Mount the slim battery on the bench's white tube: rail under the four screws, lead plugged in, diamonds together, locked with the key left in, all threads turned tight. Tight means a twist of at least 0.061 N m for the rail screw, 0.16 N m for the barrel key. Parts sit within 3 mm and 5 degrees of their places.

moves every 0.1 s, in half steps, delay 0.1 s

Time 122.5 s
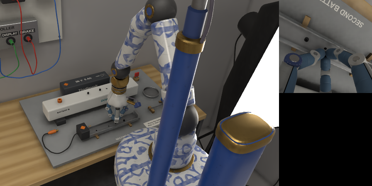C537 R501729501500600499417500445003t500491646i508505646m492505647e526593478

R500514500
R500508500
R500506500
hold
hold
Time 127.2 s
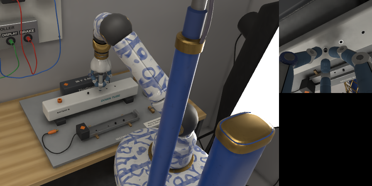C537 R480710533500600499592499460014t500485647i513507646m487508647e495606465

R499516498
R500516500
R500514500
R500510500
R502506499
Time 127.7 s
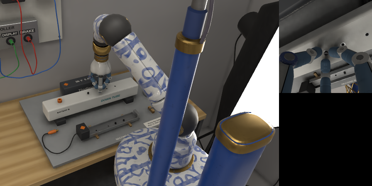C537 R479713533500600500592500460014t500485647i513507646m487508647e494607466

hold
hold
Ri501500500
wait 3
Rt500502500i498499500m502499500
Rt500505500i496498500m504498500
hold
Rt500505500i496498500m504498500
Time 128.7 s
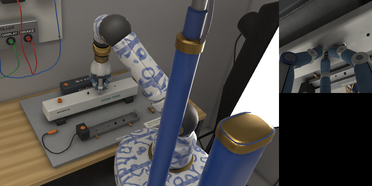C537 R480713532500600500592500460009t500488646i511506646m489506647e494607466

Rt500505500i500501500m504498500
Rt500499500m505498500
Rm505498500
Ri500499500m506497500
Rt500505498i496497498m505498497
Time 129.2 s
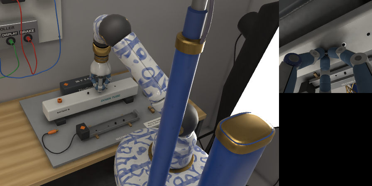C537 R480713532500600500592500460007t500488647i511507647m492504647e494607466

R500504504t500507498i495497497m505498496
R500504504502492499500
R501502502500452500500t500504499i496497498m503499498
R503502501500408500500m504499498
R503502501500386500500m505499498
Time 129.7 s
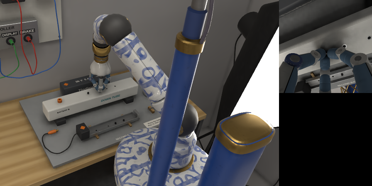C537 R479713532500600500599500484003t500491646i510507646m492503646e497605468

R501502502500382500500
R501502502500384500500m505501498
R501502502500382500500
R501502502500382500500
R499502503500382500500
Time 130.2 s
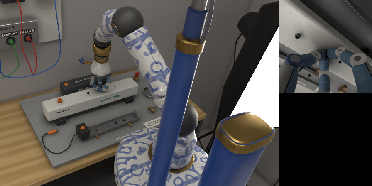C537 R480713532500600500558500581003t500492646i510506646m491502646e505601473

R499502503498384501500
R499502503498382501500
R498502501500382500500
R498502501500384500500
R498502501500382500500
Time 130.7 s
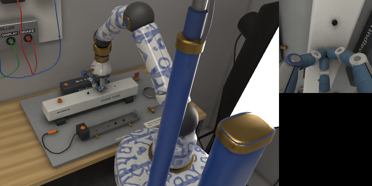C537 R480713532500600499464501593003t500492647i509506646m491503646e512600478

R498502501500382500500e520498516
R497502499500382500500
R497502499498382501500
R497502499498382501500i498499499m507500498
R497502499500384500500
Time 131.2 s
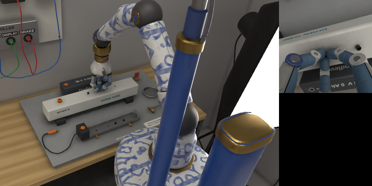C537 R480713533500600499400500498003t500491647i509505646m491504647e520600484

R497502499500382500500
R499502498500382500500
R498502496500382500500
R498502496500382500500
R499502498498384501500i497500499m504498498
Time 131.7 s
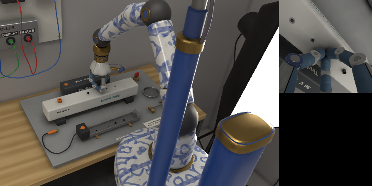C537 R480713533501600500447501415003t500491647i509506646m492505647e526600488

R499502498498384501500
R501502497500382500500
R501502497500390500500t500503498i498500499m503498498e520508516
R499502498500432500500t500501500i500499500m501500500
R499500498500482500500t500499500i501500500m500501500
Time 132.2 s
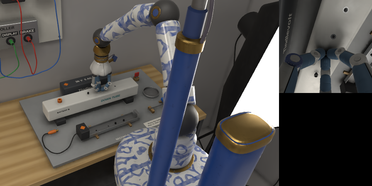C537 R480713533500600500550500413003t500491647i509507646m492505647e533602494

R502500499500544500500t500498500i501500500m499501500
R502502499500592500500t500498500i501501500m498501500
R500500500500612500500t500497500i502501500m497502500
R500500500500616500500t500497500i502501500
R500500500500616500500t500497500i501500500
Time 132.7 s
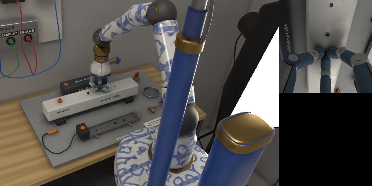C537 R480713533500600500494500400009t500488647i511508646m490506647e528601490

R500500500500616500500i499499500
R500500500500616500500
R500500500499616498500
R500500500499614498500
R500500500500616500500t500501500
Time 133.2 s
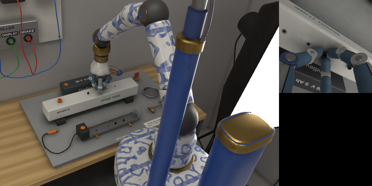C537 R480713533501600499408500461011t500485647i511507646m489507647e521600485

R500500500500616500500m499500500
R500500500500616500500
R500500500500616500500
R502500499500616500500
R502500499500616500500
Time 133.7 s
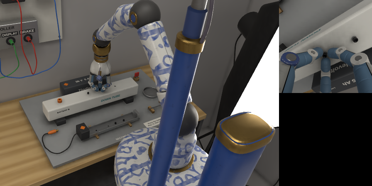C537 R479713533500600499424501565010t500486647i510507646m488507647e514600480

R500500500500614500500t500499500
R500500500500614500500e469506476
R500500500502616499500
R500500500502616499500i501500500
R500500500500616500500
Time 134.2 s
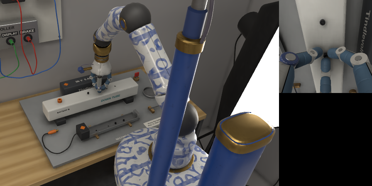C537 R480713533500600499513501599011t500486647i510507646m488507647e508601475

R500500500500616500500
R500500500500614500500
R502500499500614500500
R502500499500616500500t500503500i499499501m502498500
R500500500500616500500t500505500i497498501m504497500
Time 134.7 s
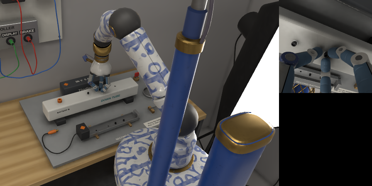C537 R480713533499600499598501522011t500486647i511507646m488507647e499604469

R500500500500608500500t500505500i496498500m504497500
R500500500502566499500t500505500i497498500m505497500
R500500500502522499500t500501499i497499499m502499499
Rt500504497i493497496m505497496
R500502500
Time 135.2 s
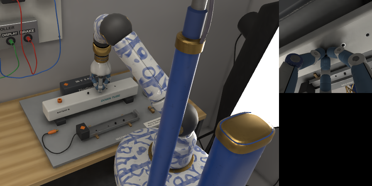C537 R480713533499600501592501460005t500490647i510505648m492505648e495606466

hold
Rt500503499i495497497m504497498
R500500500498472501500i495497498m503498499
R500502500498426501500
R500502500500396500500
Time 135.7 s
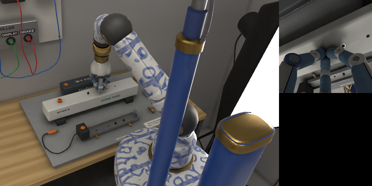C537 R480713533499600500597501475003t500491646i509505647m492504646e497605468

R500502500500386500500
R499502498500382500500i497496498m505499498
R500502500500384500500e523490517
R500502500500384500500
R499502498500384500500
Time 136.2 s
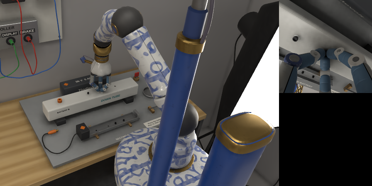C537 R480713533499600500575501566003t500491646i508506647m491504647e503602472

R500502500500382500500
R500500500498382501500
R500500500498384501500i497495497m506499497
R500502500500384500500
R499502498500384500500
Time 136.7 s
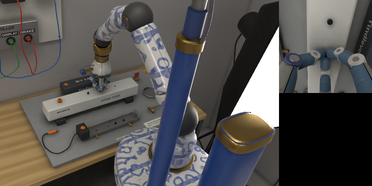C537 R480713533499600499463501593003t500491646i509505646m491505647e512600478

R499500498500384500500
R500500500500384500500
R499500498500384500500
R499500498499384498500i496498499m505498498
R499500498499384498500
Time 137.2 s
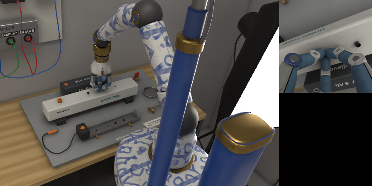C537 R480713533500600500400500508003t500490647i509504646m491505646e520599484

R499502498500386500500
R500502500498384501500e520502516
R500500500498384501500
R499502498500384500500
R499502498500386500500
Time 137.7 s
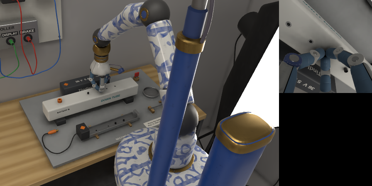C537 R480713533500600500448500415003t500490647i508504647m492505646e526600489

R499500498500384500500
R500500500500384500500
R500502500500384500500
R500502500500410500500t500502499i498499499m502499499
R500500500498458501500t500499500i499500500m500499500
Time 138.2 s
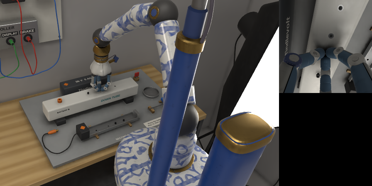C537 R480713533501600500551500414003t500490647i509505647m492505646e533602494

R500500500498516501500i501500500m499500500
R500500500500574500500t500498500i501501500m498501500
R499500498502608499500t500498500i502501500
R499500498500616500500t500497500i503502500m497502500
R500500500500616500500m498501500
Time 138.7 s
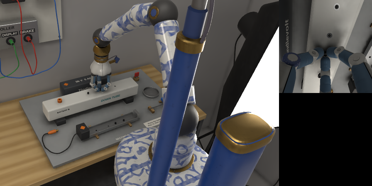C537 R480713532501600500504500400008t500487647i511505647m490505646e529601491

R501500502500616500500i502502500
R500500500500616500500
R500500500500616500500
R500500500500616500500
R500500500500616500500
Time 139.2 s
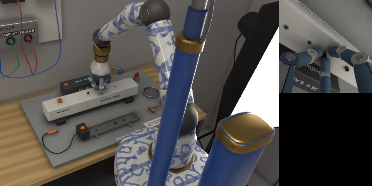C537 R480713532500600499419500442012t500486647i513507647m489506647e523600487

R500500500499614498500i500499500
R500500500499614498500
R500500500500616500500
R500500500502616499500i499500500e470500475
R500500500500616500500
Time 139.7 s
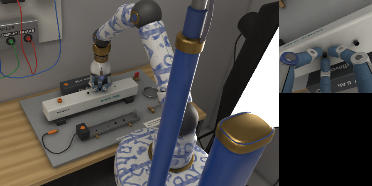C537 R480713533500600499418501557012t500485647i513506647m488506647e515600480

R500498500500614500500i500501500
R503498501500614500500
R500500500500616500500
R500502500500616500500
R500500500502616499500i499500500m500501500
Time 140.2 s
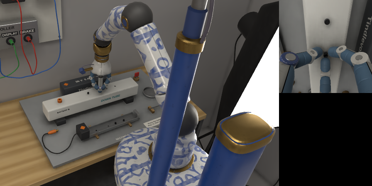C537 R480713533499600499513501599012t500485647i513507647m488506647e508601475

R502498499500616500500t500501500
R502500499500616500500
R500500500500614500500e466514475
R500500500500616500500
R499500498500616500500t500506500i495497500m504497500
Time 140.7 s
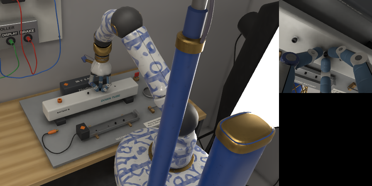C537 R480713533499600499595501532011t500486647i512507647m488507647e499604469

R500500500502614499500
R500500500499588498500t500506500i495497500m504497500
R500500500500542500500t500501499i500500499m505497500
R500502500500510500500t500505497i493498496m504497497
Rt500505497i492497496m505497496
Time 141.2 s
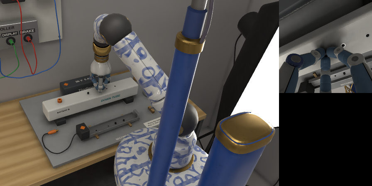C537 R480713533499600500592501460005t500490647i510505648m492505648e495606466

Ri493497497m504498497
R502500499500472500500
R502502499500426500500
R502502499500396500500
R500502500500386500500
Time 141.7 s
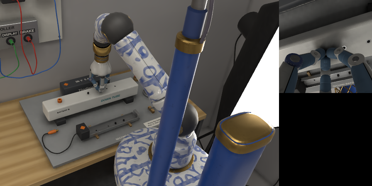C537 R480713533500600500599500485003t500491647i509506647m492504646e497605467

R500502500500384500500
R500502500500384500500i495495497
R500502500500384500500
R500502500498382501500
R500502500498382501500i496494497m506499497
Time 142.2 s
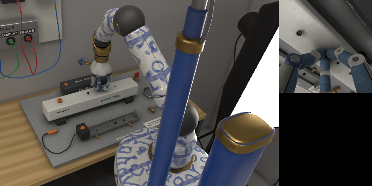C537 R480713533500600500559500581003t500491647i508506647m491504647e505601473

R500502500500384500500
R500502500500384500500e520496516
R500502500500384500500
R500502500500384500500
R500500500500384500500
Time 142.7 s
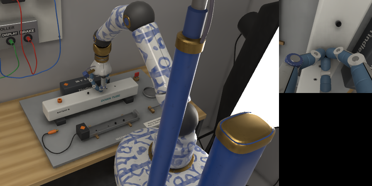C537 R480713533500600500444500583003t500491647i509504647m491505647e514599479

R498500501499384498500
R497502499499384498500
R499502498498384501500
R499500498498384501500i495497498m505497497
R500502500500384500500
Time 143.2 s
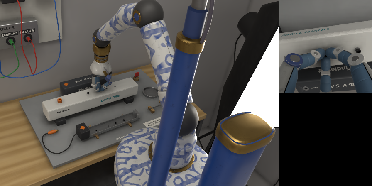C537 R480713533500600499400500497003t500491647i509504647m492505646e519599484

R499502498500386500500
R499500498500386500500
R499502498500384500500
R499502498500384500500
R499502498498384501500
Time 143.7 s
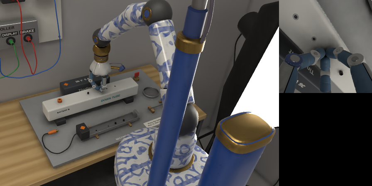C537 R480713533501600500468501405003t500490647i509504647m492504646e528601490

R500502500498384501500
R500502500500384500500e523508517
R499502498500410500500t500503499i498498499m502499499
R499500498500458500500t500499500i500499500m500499500
R500500500500518500500t500499500i501500500m499500500
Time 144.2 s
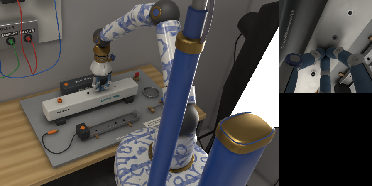C537 R480713533500600500558500419004t500490647i510505648m492504646e534603494

R500502500500574500500t500498500i501501500m498501500
R500502500500606500500t500498500i502502500
R500500500500616500500t500497500i502502500m497502500
R500500500500616500500t500497500i503503500
R500500500500616500500t500497500m499501500
